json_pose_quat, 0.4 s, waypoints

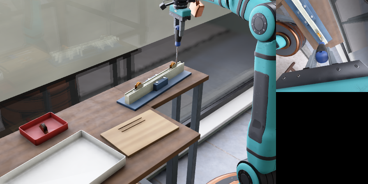R 673 -118 230, 0 1 -100, 99 -16 0, 31. Camera -470 968 817, 70 -51 -50, -60 -80 -1
{"arm": {"position": [0.673, -0.118, 0.230], "rotation": [0.003, -0.761, -0.648, -0.003], "gripper": 0.031}}

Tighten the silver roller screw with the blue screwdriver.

{"arm": {"position": [0.671, -0.114, 0.227], "rotation": [0.002, -0.980, -0.198, -0.001], "gripper": 0.022}}
